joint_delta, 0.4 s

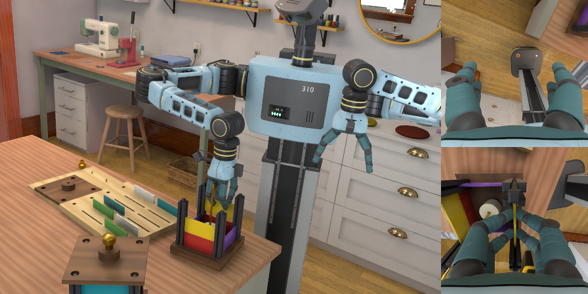R joints 92 41 -97 110 -91 84 79, 432 -124 119, 0 0 -100, -98 18 0, 0, tips 19 -6 130, 19 7 131, -19 8 130, -19 -6 130. L joints 101 53 -76 122 -72 105 -18, 370 169 277, 0 0 -100, 0 -100 0, 112, tips 19 66 131, 19 -66 131, -19 -66 131, -19 66 131. Torso joints 722. Base. Camera 1513 147 712, -90 -24 -36, -28 96 8

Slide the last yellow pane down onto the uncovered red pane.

R491500491500487487501500t500505498i500491496m500492496r500508496 B500500500
